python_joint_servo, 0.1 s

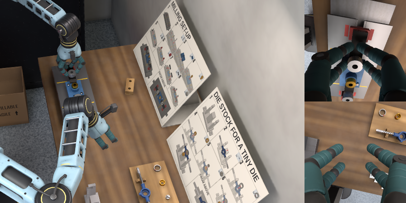R joints 83 54 -81 127 -113 83 -30, 463 -138 1036, 42 10 -90, 24 -97 1, 38, tips 19 -27 131, 19 27 131, -19 27 131, -19 -27 131. L joints 93 68 -105 117 -94 79 59, 416 267 947, 0 -1 -100, 99 15 0, 3, tips 19 9 131, 19 -9 132, -19 -20 131, -19 20 131. Torso joints 740. Base. Camera 224 -1083 2387, 24 60 -76, 96 -28 8
right.servo_j([1.442, 0.943, -1.407, 2.224, -1.979, 1.441, -0.529])
right.gripper.move(0.038)
right.move_thumb(0.019, -0.027, 0.131)
right.move_index(0.019, 0.027, 0.131)
right.move_middle(-0.019, 0.027, 0.131)
right.move_ring(-0.019, -0.027, 0.131)
left.servo_j([1.627, 1.179, -1.826, 2.049, -1.643, 1.374, 1.029])
left.gripper.move(0.003)
left.move_thumb(0.019, 0.009, 0.131)
left.move_index(0.019, -0.009, 0.132)
left.move_middle(-0.019, -0.020, 0.131)
left.move_ring(-0.019, 0.020, 0.131)
torso.move(0.740)
base.move(0.000, 0.000, 0.000)

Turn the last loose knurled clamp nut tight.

right.servo_j([1.442, 0.944, -1.407, 2.225, -1.979, 1.440, -0.528])
right.move_thumb(0.019, -0.027, 0.130)
left.servo_j([1.634, 1.144, -1.831, 2.006, -1.633, 1.368, 0.374])
left.move_middle(-0.019, -0.003, 0.125)
left.move_ring(-0.019, 0.003, 0.125)
base.move(0.000, 0.000, 0.001)
